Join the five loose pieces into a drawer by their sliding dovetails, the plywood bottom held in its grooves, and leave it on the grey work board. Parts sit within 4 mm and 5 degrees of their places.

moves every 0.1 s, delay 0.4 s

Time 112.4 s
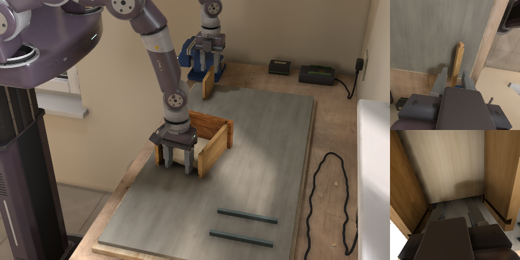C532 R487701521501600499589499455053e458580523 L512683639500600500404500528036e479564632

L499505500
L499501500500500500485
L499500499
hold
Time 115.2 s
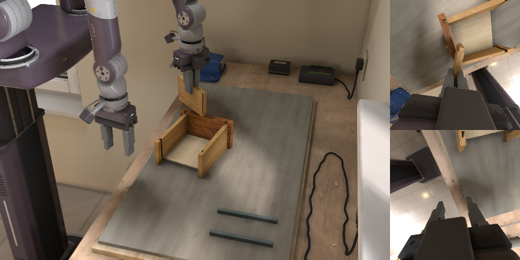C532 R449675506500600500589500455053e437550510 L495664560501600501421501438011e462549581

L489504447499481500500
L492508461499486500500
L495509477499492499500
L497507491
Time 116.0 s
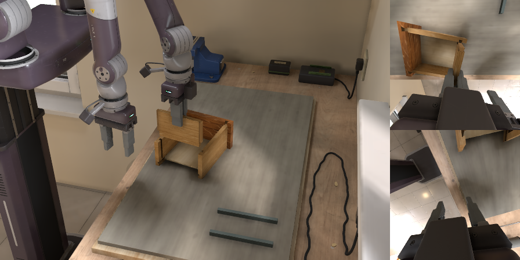C532 R449675505500600500589500455053e437550510 L488667524501600501454501411011e455561562

hold
R499499502 L499499502
L499499503
hold
R500499502
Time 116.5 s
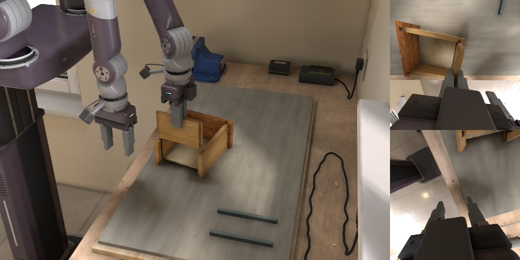C532 R449675506500600500589500455053e437550510 L488668523501600500454500411011e455562562

hold
hold
hold
hold
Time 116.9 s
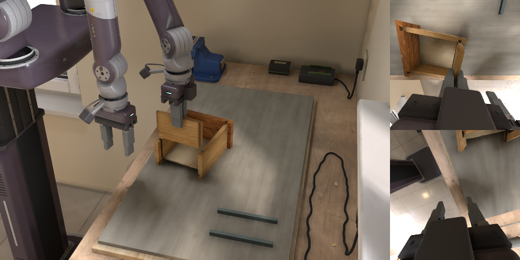C532 R449675506500600500589500455053e437550510 L488668524501600500454500411011e455561562

hold
L500500501500500501500
L501501500501500503500
R499499501 L502501499501500504500
L503501499501500504500
L501503500
L500504500
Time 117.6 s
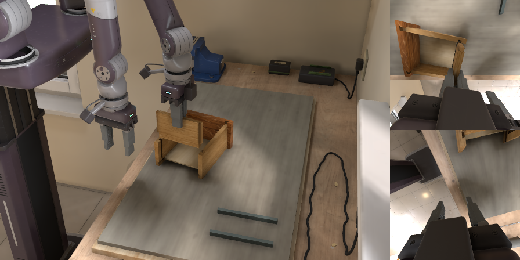C532 R449675506500600500589500455053e437550510 L488668524499600500454500411011e456563562

L500502500
L501501500
L500501501499499498500
L498501502497499495500
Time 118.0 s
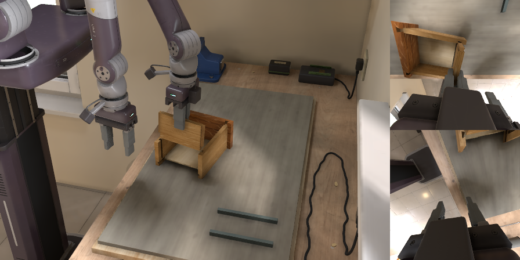C532 R449675506500600500589500455053e437550510 L489669523495600502454499411011e458566562

L497501502497500495500
L498501502
L499503502500500499500
L499505502
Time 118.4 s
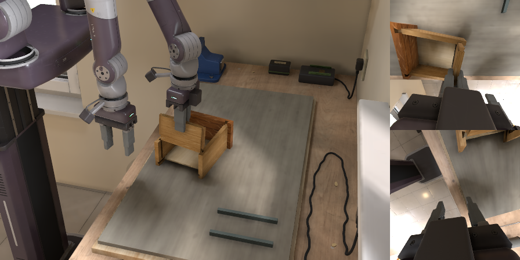C532 R449675506500600500589500455053e437550510 L489671523497600501455499411011e457566562

L499505502
hold
hold
hold
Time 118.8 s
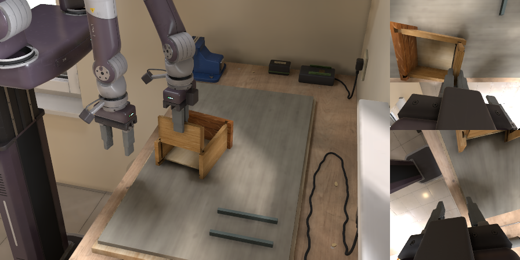C532 R449675506500600500589500455053e437550510 L489671523501600499454499411011e457565562

L500506502
L500509502
L500511502
L499511502
L499508501
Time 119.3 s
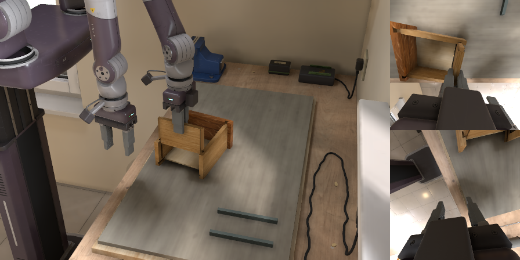C532 R449675506500600500589500455053e437550510 L489672523501600499454499411011e457566561

hold
hold
L499508501
L499514501
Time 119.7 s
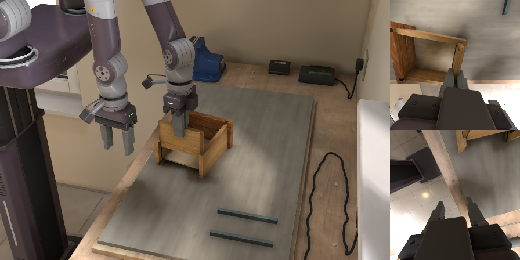C532 R449675506500600500589500455053e437550510 L489675523501600499454499411011e457568561

L500519501499500500500
L500521501499500499500
L499522501
L499522501
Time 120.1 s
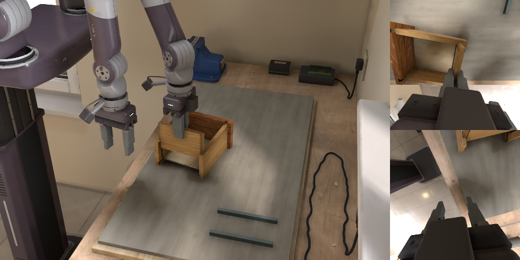C532 R449675506500600500589500455053e437550510 L489677523501600499454500411011e458570560

L499521501
L499518501
L499515501
L499512501
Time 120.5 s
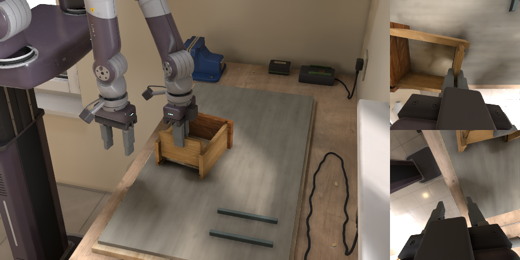C532 R449675506500600500589500455053e437550510 L489685523502600499454499411011e458575559

L499511501
L499510501
hold
L499508501
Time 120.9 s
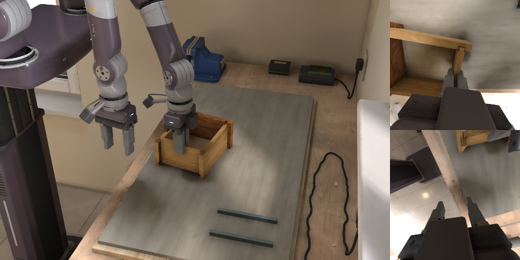C532 R449675506500600500589500455053e437550510 L489690523502600499454499411011e459579559

hold
hold
L497506502
L496505502499500499523
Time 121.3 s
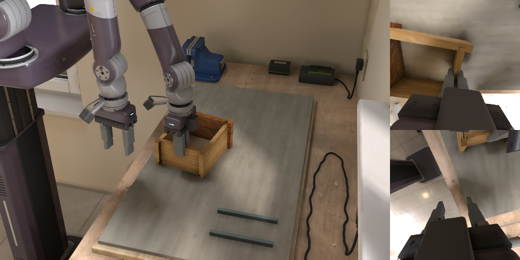C532 R449675506500600500589500455053e437550510 L489690523501600499454499411011e459581559

hold
L497503502
hold
L499496502500500500500
L500489502
L500477501
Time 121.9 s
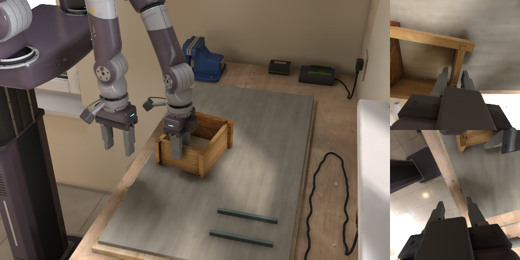C532 R449675506500600500589500455053e437550510 L488692523501600499454499411034e459581558

L500460501
L499448501
L499453502
L499466502
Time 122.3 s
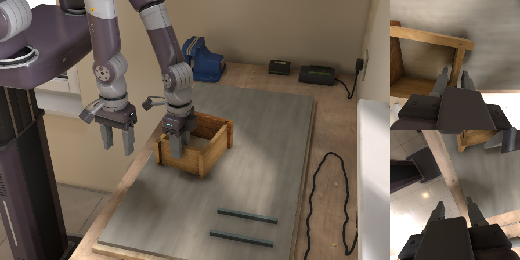C532 R449675506500600500589500455053e437550510 L488689523501600498454499411034e458577559

L499483502
hold
hold
hold
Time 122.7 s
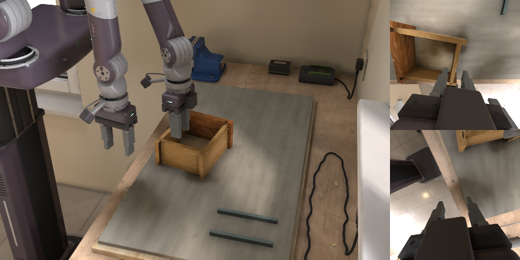C532 R449675506500600500589500455053e437550510 L488670523502600498454499411034e456562562

hold
hold
hold
hold
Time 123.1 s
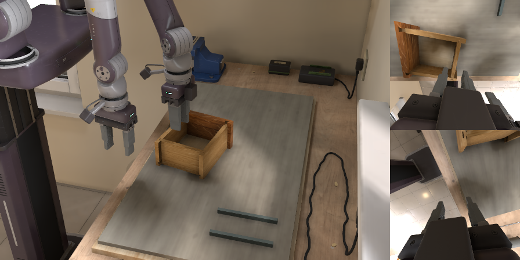C532 R449675506500600500589500455053e437550510 L488668523501600499454499411034e455562563

L500499501
hold
hold
hold
hold
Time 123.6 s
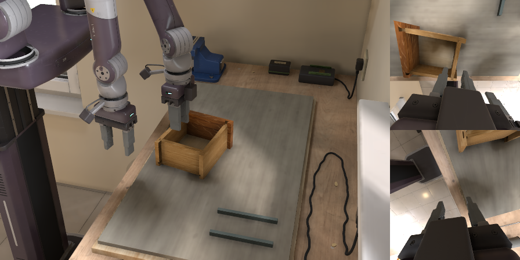C532 R449675506500600500589500455053e437550510 L488668523501600499454499411034e456562563

hold
hold
hold
hold
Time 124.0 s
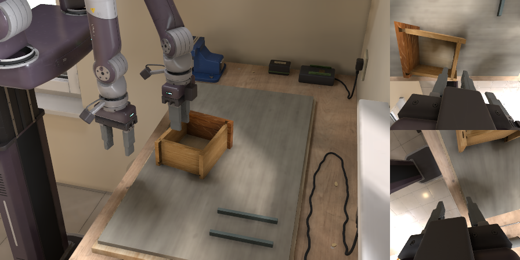C532 R449675506500600500589500455053e437550510 L488668523501600499454499411034e456562563

hold
hold
hold
hold
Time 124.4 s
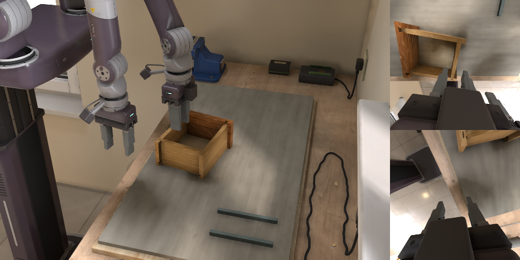C532 R449675506500600500589500455053e437550510 L488668523501600499454499411034e456562563

done
